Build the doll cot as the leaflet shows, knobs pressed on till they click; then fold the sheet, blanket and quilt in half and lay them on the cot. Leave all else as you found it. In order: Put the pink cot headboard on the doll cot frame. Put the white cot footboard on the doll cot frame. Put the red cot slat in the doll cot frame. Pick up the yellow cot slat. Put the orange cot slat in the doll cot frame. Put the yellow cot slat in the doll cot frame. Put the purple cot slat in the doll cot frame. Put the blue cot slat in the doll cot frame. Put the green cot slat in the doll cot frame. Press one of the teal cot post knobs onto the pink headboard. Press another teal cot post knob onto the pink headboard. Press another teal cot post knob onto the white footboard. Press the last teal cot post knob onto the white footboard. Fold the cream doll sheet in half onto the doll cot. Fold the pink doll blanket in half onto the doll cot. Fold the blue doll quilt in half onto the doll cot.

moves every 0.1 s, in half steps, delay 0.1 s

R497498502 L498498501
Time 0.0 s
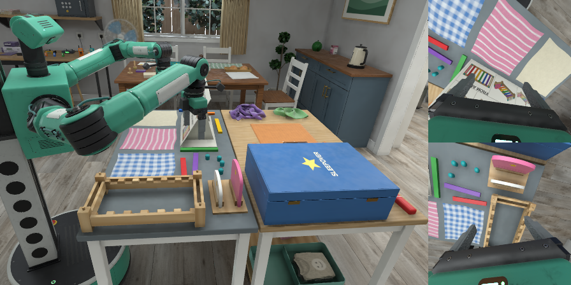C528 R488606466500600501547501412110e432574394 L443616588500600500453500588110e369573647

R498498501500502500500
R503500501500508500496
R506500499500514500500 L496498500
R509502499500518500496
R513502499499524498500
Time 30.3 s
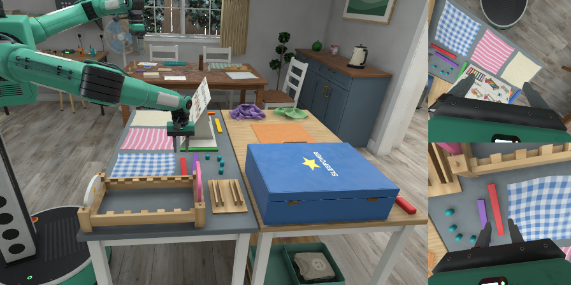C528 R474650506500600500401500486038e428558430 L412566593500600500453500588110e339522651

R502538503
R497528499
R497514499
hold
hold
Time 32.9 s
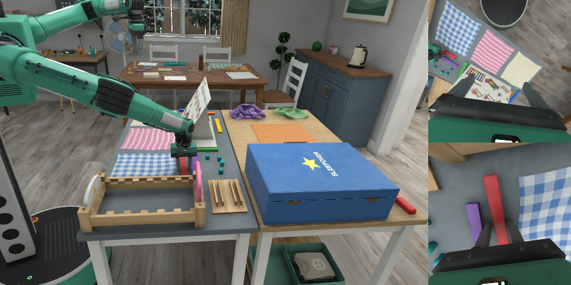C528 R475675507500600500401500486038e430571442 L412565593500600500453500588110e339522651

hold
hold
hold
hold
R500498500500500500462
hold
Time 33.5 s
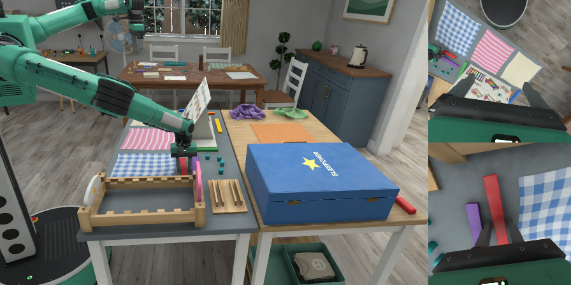C528 R475675507500600500401500486038e430571442 L412566593500600500453500588110e339522651

hold
R496496500
hold
hold
R498484501
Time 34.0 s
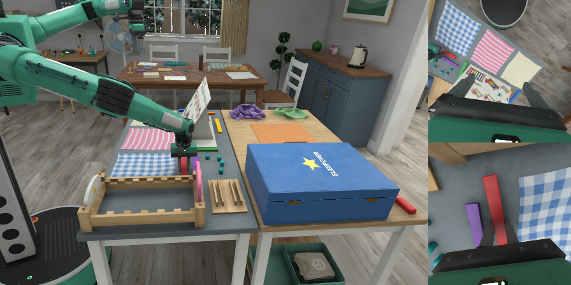C528 R475675507500600500401500486024e430571441 L412566593500600500453500588110e339522651

R498468501
R496448498501502497500
R491436493
R482428478500502493500
R473426463501502490500
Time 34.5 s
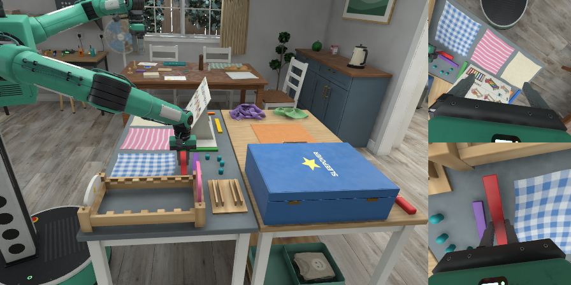C528 R475664506502600500401502487024e430566437 L412566593500600500453500588110e339522651

R471434443502502487500
R477450430502502485500
R489472416502502485500
R502490406502502487500
R508498400501502490500
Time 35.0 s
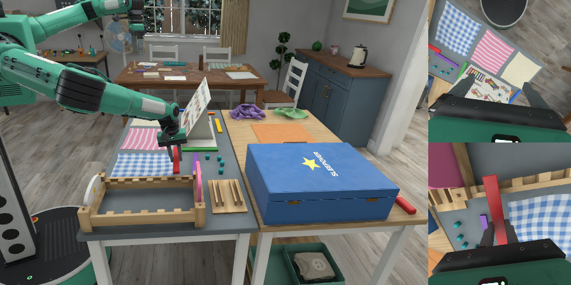C528 R470652488515599502402515489024e421558416 L412566593500600500453500588110e339522651

R508498400501502490500
R508496400500500488500
R509496402500500488500
R516500414501502490500
R526506426500502493500
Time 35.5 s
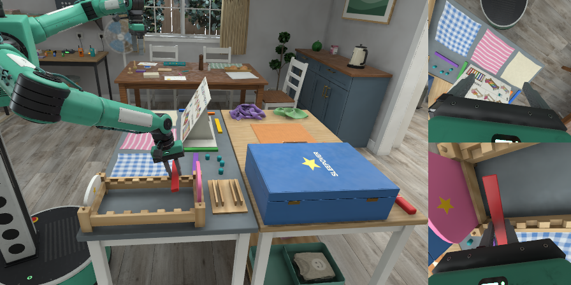C528 R473652461525597503404525490024e406557398 L412566593500600500453500588110e339522652

R534512444500500496500
R536512460
R531510474
R522506482
R511502491
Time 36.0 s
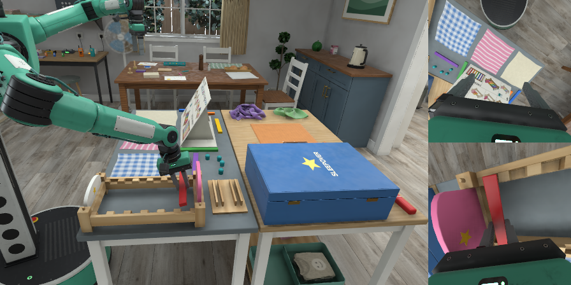C528 R482656449527596503404527490024e403557395 L412566593500600500453500588110e339522652

hold
hold
hold
R498500501
R501502502
R504506502e515496514
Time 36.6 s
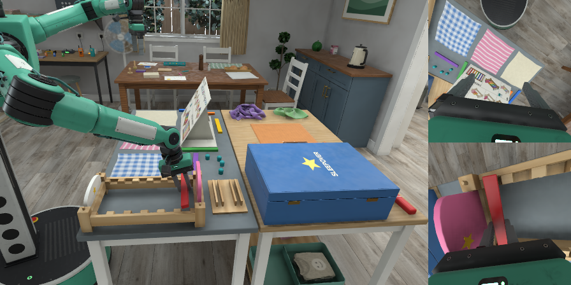C528 R483656449527596503404527490024e404557396 L412566593500600500453500588110e339522652

R502508503e512498512
R501506502e512504512
R497508499
R498508501
R497510502
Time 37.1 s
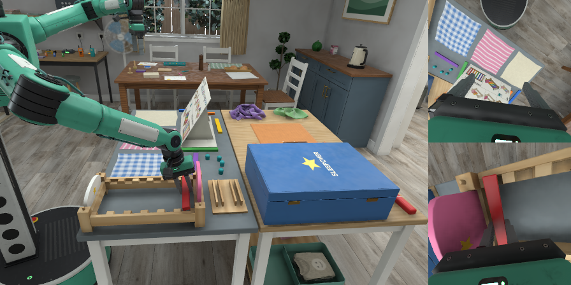C528 R484659449527596502404527490024e406557397 L412566593500600500453500588110e339522652

R497512502
R498496501500500500500
hold
hold
hold
